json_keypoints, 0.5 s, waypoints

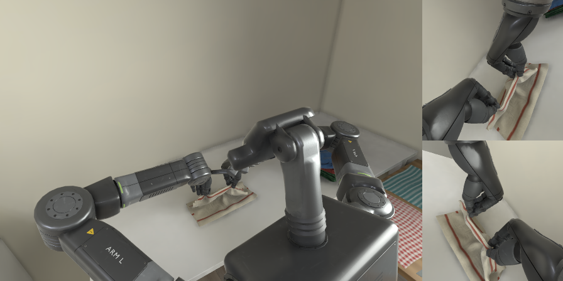R 475 -121 84, 3 1 -100, 92 38 3, 0, tips 14 40 125, 22 51 126, 3 48 125, -12 47 122, -27 49 109. L 486 -19 91, 3 -2 -100, -82 57 -3, 0, tips 12 -48 123, 22 -50 125, 1 -51 126, -12 -47 122, -27 -49 109. Base. Camera -58 285 675, 73 -45 -51, -55 -84 -5
{"right": {"points": [472.0, -122.1, 203.7, 466.2, -124.4, 83.5, 484.7, -116.8, 84.1], "thumb": [13.9, 40.4, 124.8], "index": [21.5, 51.1, 125.9], "middle": [2.8, 48.3, 124.6], "ring": [-12.3, 47.4, 121.9], "little": [-27.2, 48.5, 109.0]}, "left": {"points": [482.7, -16.8, 211.3, 477.9, -13.1, 91.1, 494.4, -24.5, 91.7], "thumb": [12.5, -47.8, 122.6], "index": [22.0, -49.7, 125.5], "middle": [1.5, -51.0, 125.6], "ring": [-12.2, -47.3, 121.8], "little": [-27.4, -49.1, 109.0]}, "base": [0.0, 0.0, 0.000]}

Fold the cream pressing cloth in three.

{"right": {"points": [475.4, -126.9, 210.8, 469.6, -129.3, 90.6, 488.0, -121.7, 91.2], "thumb": [20.1, 78.0, 104.5], "index": [18.5, 28.2, 115.2], "middle": [4.8, 40.0, 120.4], "little": [-27.1, 48.5, 109.0]}, "left": {"points": [483.5, -19.6, 211.2, 478.3, -16.1, 90.9, 495.1, -27.0, 91.5], "thumb": [20.1, -78.4, 104.1], "index": [18.3, -28.3, 114.6], "middle": [4.7, -39.9, 119.6], "ring": [-12.1, -47.8, 121.7], "little": [-28.0, -49.1, 108.8]}, "base": [0.0, 0.3, 0.000]}
